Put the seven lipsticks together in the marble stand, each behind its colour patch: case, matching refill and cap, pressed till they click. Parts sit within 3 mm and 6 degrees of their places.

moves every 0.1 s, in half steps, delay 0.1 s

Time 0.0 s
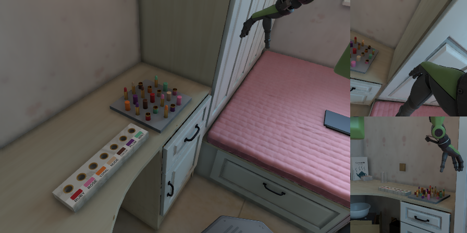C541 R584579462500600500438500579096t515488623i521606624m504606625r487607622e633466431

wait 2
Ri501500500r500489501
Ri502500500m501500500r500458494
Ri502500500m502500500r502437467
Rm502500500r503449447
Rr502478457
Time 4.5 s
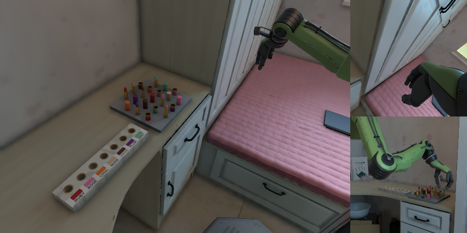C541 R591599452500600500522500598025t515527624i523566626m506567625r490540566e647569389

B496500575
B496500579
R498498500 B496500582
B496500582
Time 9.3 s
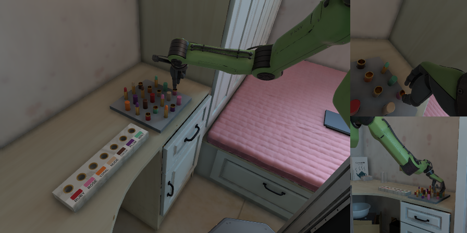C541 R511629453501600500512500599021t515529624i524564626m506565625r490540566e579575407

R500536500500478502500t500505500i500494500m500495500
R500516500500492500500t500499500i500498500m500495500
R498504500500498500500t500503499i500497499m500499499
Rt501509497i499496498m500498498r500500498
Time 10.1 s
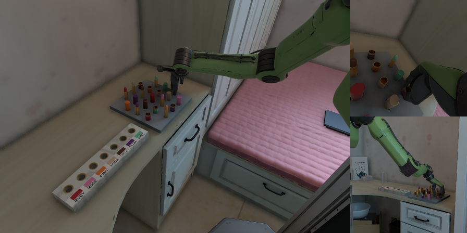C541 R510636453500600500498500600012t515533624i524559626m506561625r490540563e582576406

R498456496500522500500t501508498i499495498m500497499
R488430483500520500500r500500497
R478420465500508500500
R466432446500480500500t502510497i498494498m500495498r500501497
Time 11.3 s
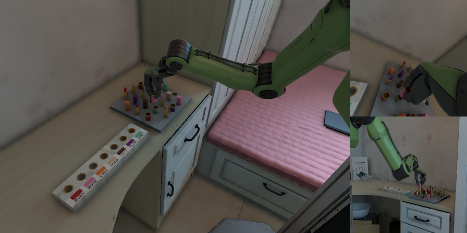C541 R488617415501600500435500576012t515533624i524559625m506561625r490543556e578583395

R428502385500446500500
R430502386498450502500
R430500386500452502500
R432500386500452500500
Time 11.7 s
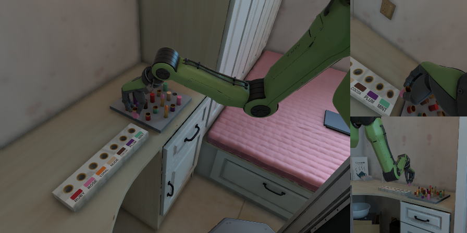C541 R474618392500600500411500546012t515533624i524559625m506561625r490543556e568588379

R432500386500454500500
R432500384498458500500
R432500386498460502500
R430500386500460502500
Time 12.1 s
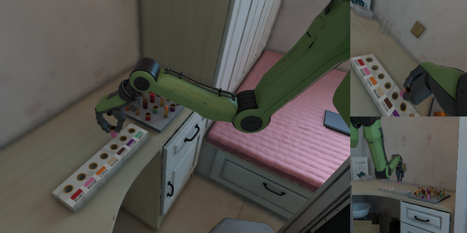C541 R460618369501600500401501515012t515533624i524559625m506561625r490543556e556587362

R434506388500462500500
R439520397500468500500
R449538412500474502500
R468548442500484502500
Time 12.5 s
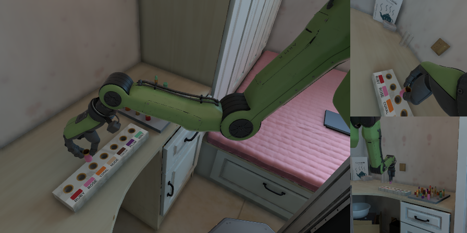C541 R447621347501600500401501490012t515533624i524559625m506561625r490543556e544581350

R485546470
R497530490
hold
hold
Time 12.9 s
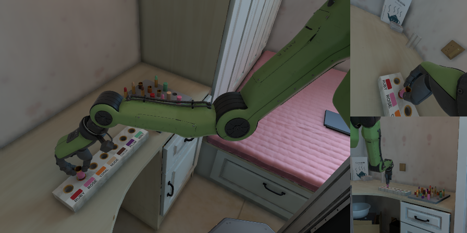C541 R444628341500600500401500485012t515533624i524559625m506561625r490543556e540578346

hold
R498504502
R496506504
R498510504500502500500
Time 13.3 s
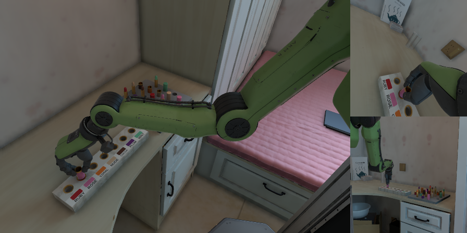C541 R444629342500600500401500485012t515533624i524559625m506561625r490543556e540578346

R500512502
R502516500
R500516498
R500516498
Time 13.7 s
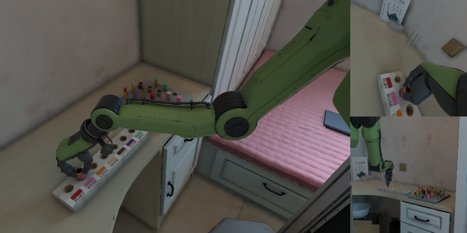C541 R443632342500600500401500486012t515533624i524559625m506561625r490543556e540578347

R500512500
R502506500
R502504500
hold
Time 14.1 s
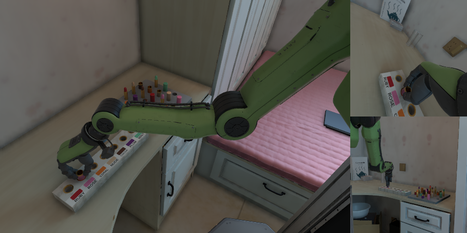C541 R444633342500600500401500486012t515533624i524559625m506561625r490543556e540578347

hold
R500502500t502509497i499495498m500496498
R500500500t501503499i500498499m500499499
Rt500499500i500501500m500501500
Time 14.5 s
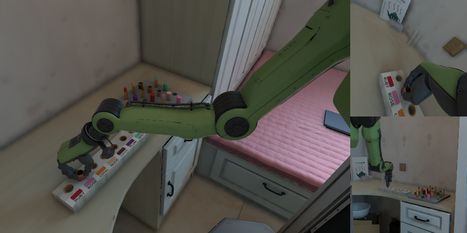C541 R444633342500600500401500486012t515533624i524559625m506561625r490543556e540578347

R500496500t500498500i500502500m500502500
R502480502t500497500i500504500m500503500
R505462507t500496500i500504500m500504500
R515454532500508500500t500497500i500504500
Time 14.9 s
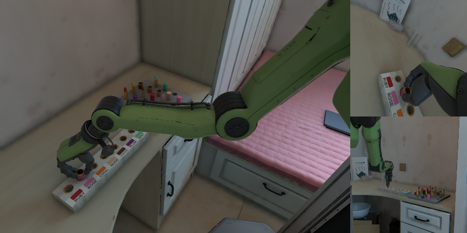C541 R444631342500600500401500486018t515530624i524562625m506564625r490543556e540578347

R528458559500516500500i499504500r500498504
R542474589500526498500m500501500r500499505
R551488606500532498500r500500507
R556496615500538500500r500499506
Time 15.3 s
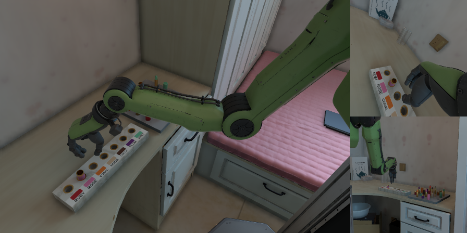C541 R450624356500600500400500499024t515527624i524567625m506566625r490541560e545582351

R554498615500538500500r500499505
R554500617500540500500
R554500617500540498500
R555500617500542498500
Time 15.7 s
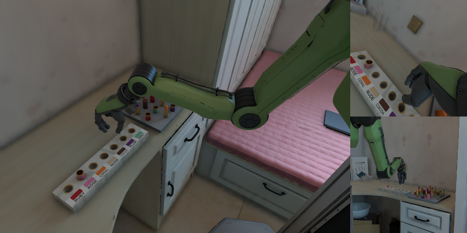C541 R461623379500600500404500527024t515527624i523567625m506566625r490540566e556587365

R555500617500544500500
R555500619500544500500
R555500617502546500500
R555500617500548498500
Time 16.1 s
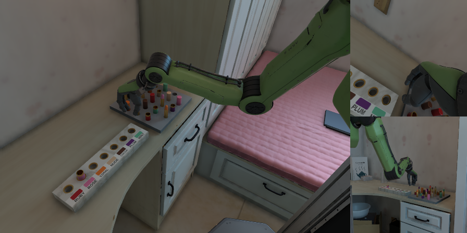C541 R472623403500600500417500556024t515527624i523567625m506566625r490540566e565587380

R555498617500550498500
R555498617500552498500
R555498617502554500500
R556498613502554500500
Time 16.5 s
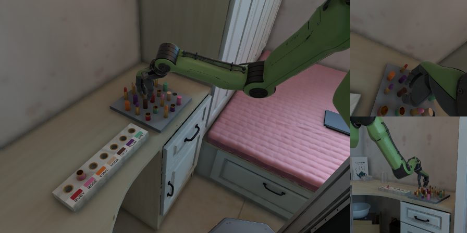C541 R483623427500600499442501582024t515527624i523567625m506566625r490540566e571582394

R553498606502554500500
R541498583500544500500
R528496557500530500500
R517498530500516498500
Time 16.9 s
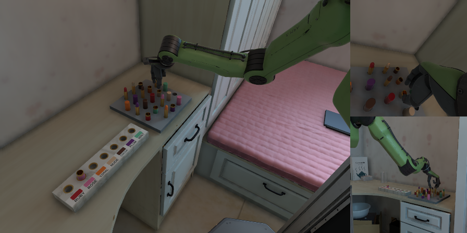C541 R492623446500600500473500596024t515527624i523567625m506566625r490540566e572577403

hold
hold
hold
R500522500500492500500
R500546498500484500500t500503500i500496500m500497500
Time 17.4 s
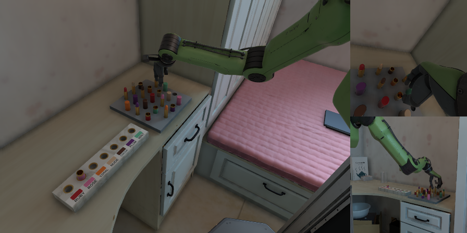C541 R494623449500600500478500598024t515527624i523567625m506566625r490540566e572575405

R500560498500482500500t500504500i500495500m500496500
R500556500500484502500i500495500m500496500
R500536500500488500500t500503500i500495500m500496500
R500514498t500503500i500495500m500496500
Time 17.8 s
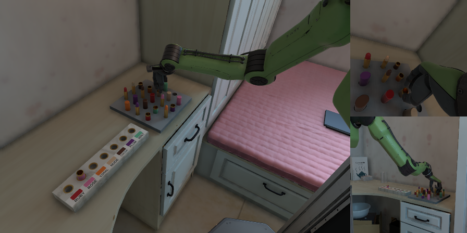C541 R494634449500600500467500594017t515531624i523562625m506563625r490540566e573577403

Rt500498500i500497500m500496500
Rt500501500m500501500
R500502500t500506499i499497499m500499499r500500499
Rt501512497i499496498m500497498r500500497
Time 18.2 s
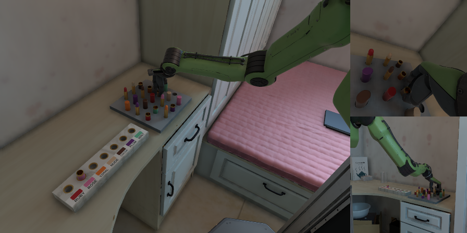C541 R494635448501600500465500594015t515529624i524560626m506560625r490540566e573578402

R500498500t501513496i499494498m500495498
R500480500500506502500r500500497
R498458496500510502500i499493498m500494498r500500497
R490436481500508500500i499492498
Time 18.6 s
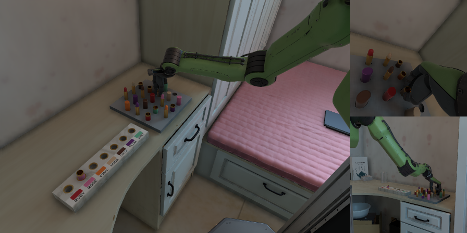C541 R494634448500600500466500594012t515533624i524560626m506560625r490540563e573577403

R480426460500500500500r500501497
R467438430500478500500
R458464403500458498500
R452486388500448498500t502512497r500501497
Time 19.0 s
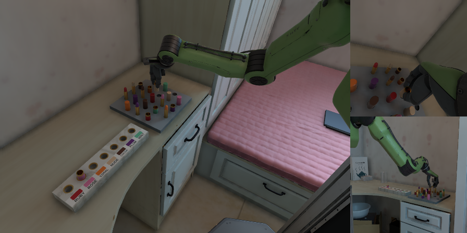C541 R490621441500600500464500593012t515532624i524559626m507560625r490541559e572578402

R446496383500444500500
R445500381500446500500
R445500381500448500500
R447500381500450500500
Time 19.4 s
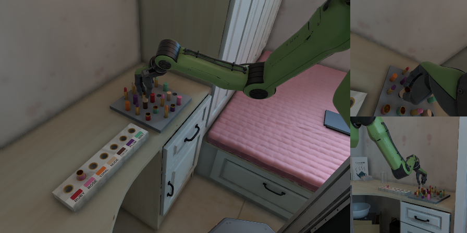C541 R480619417501600500432500573012t515532624i524559626m507560625r490542556e570583391

R447502379500452500500
R447502379498454502500
R447502379500454502500
R449502382500456500500
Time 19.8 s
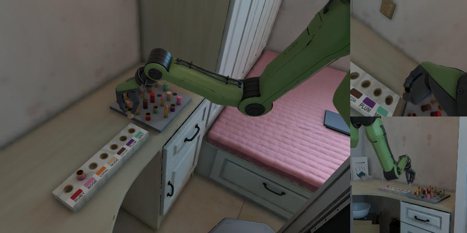C541 R469619393500600500411500545012t515532624i524559626m507560625r490542556e563587376

R448502384500458500500
R452516390500462500500
R458532403500466500500
R473542435500478500500
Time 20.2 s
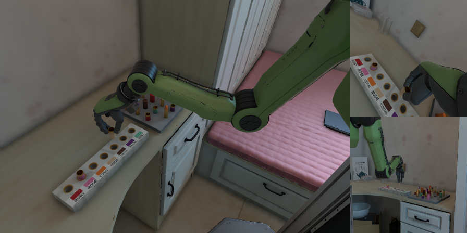C541 R459621370500600500401500516012t515532624i524559626m507560625r490542556e555587361

R488542464
R495526487498498502500
hold
R500500498500500500500
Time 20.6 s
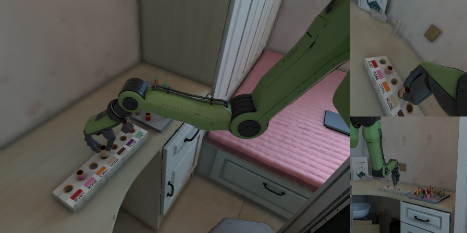C541 R455628361500600500400500505012t515532624i524559626m507560625r490542556e552586355

hold
R500500500
R498502502t503512496i498493497r500501500
R496506502
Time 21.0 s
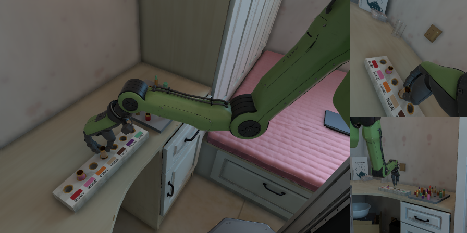C541 R455628361500600500400500505012t515532624i524559626m507560625r490542556e552586355

R498510502
R498512502
R500514500
R502514500
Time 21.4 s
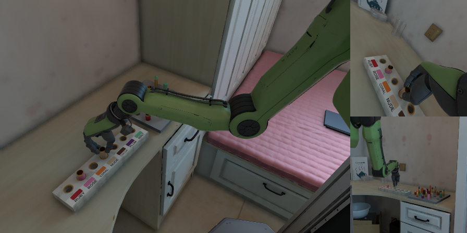C541 R455630361500600500400500506012t516532624i524559625m507559625r490543556e552586356

R502516500
R502514500
R500508500
hold
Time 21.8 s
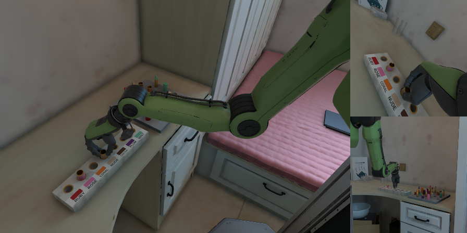C541 R455633361500600500400500506012t516532624i524559625m507559625r490543556e552586356

hold
Rt500506498i499496499m500498499
R500500500t500501500i500500501m500500501
Rt500499500i500502500m500502500
R500496500t500498500i500503500m500503500
R502478502500502500500t500497500i500504499m500504499
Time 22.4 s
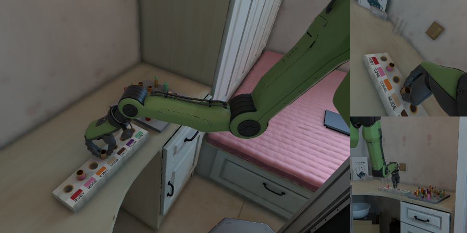C541 R455633361500600500400500506015t516530624i524561626m507561625r490543556e552586356

R503458512500504500500t500496500m500504500
R507452545500514500500t500498500i500504500m500504500r500499503
R513458580500526500500r500499505
R520476611500536500500t499500500r500499505
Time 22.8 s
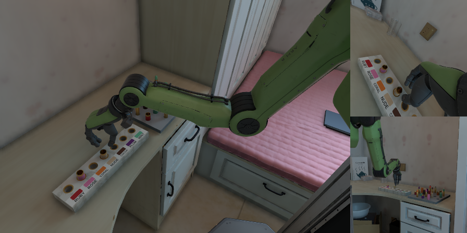C541 R456625367500600500401500512023t516527624i524565625m507566625r490543558e552586358

R522490627500542500500r500499505
R525498636500544500500r500499504
R525498638500546500500r500499504
R525500638500546500500
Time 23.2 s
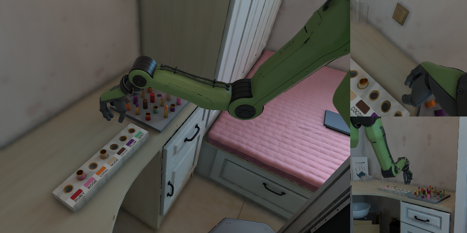C541 R460623393500600500409500541024t515527624i524566626m507566625r490541564e555585372

R525500638500544500500
R525500640502544500500
R527498638502544500500
R527498638500544498500
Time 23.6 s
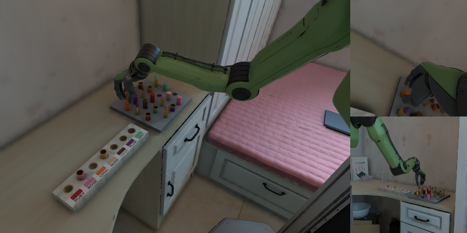C541 R465623421500600500427500568024t515527624i524566626m507566625r490541566e556580387

R527498638500542498500
R525498636502538500500
R526496628502532500500
R523496601502524500500
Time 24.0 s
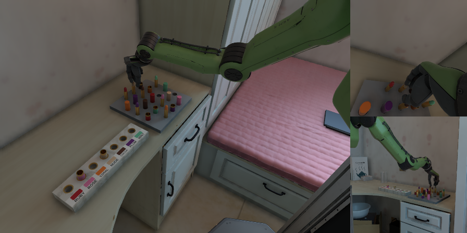C541 R469624449500600499449501586024t515527624i524566626m507566625r490541566e552572399

R516496570502516500500
R510498535
R505498513
hold
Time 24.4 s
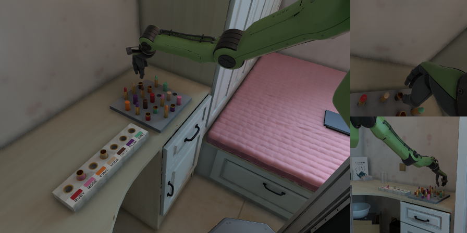C541 R472623461500600500458500591024t515527624i524566626m507566625r490541566e547564404

hold
R500524500500496500500
R500548498500490500500t500504500i500495500m500497501
R498560498500488500500m500496501
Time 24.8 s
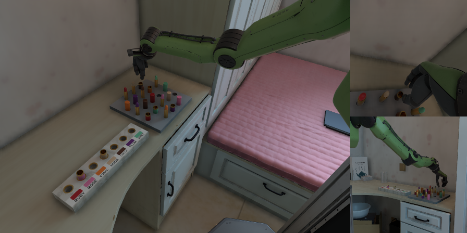C541 R472626462500600500456500590024t515527624i524566626m507566625r490541566e547564404

R498554500500488500500t500504500i500494500m500495500
R498534500t500504500i500494500m500494500
R500514498t500501500i500496500m500494500
Rt500502499i500498499m499499499
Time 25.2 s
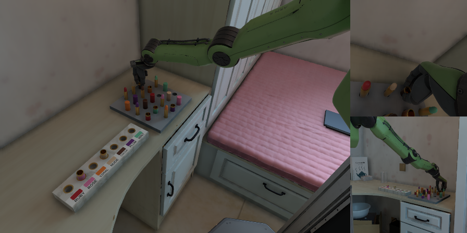C541 R472635462500600500450500587014t515531625i524560626m507561626r490541566e543562402

Rt501508498i499498499m499498498r500500499
Rt501513496i499496498m499496497r500500497
Rt501513496i499495498
R500498500i499493498m500494498r500500497
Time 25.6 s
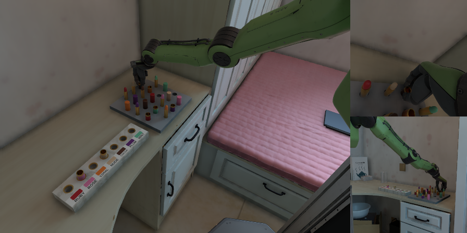C541 R472635461500600500450500587012t515532624i524559625m506561625r490541564e543562402

R500478500500504500500r500500497
R498452496500508500500
R497428475500510500500r500500497
R494418449
